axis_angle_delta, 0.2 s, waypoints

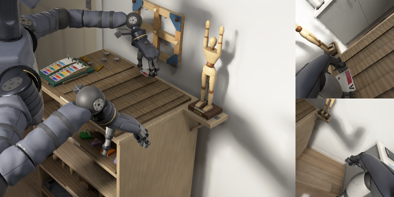R 341 -360 257, 0 0 -100, 94 34 0, 96, tips 15 -12 123, 21 106 124, 4 106 125, -13 107 122, -28 104 102. L 576 333 100, 1 0 -100, -49 87 0, 52, tips 15 -12 125, 24 -78 125, 7 -80 126, -10 -43 56, -22 -42 51. Base. Camera 126 -1453 1109, 21 82 -53, 97 -23 4

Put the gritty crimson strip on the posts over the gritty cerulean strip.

right position: 0.0 0.0 0.0; rotation: -0.77 -0.64 -0.02 0.1
left position: -4.3 3.4 -0.1; rotation: -0.05 0.23 0.97 0.9; gripper: 3.7; thumb: 0.1 -1.4 -0.1; index: -0.1 0.7 -0.1; middle: 0.0 0.7 -0.1; ring: 0.0 0.0 0.0; little: 0.1 0.0 0.0
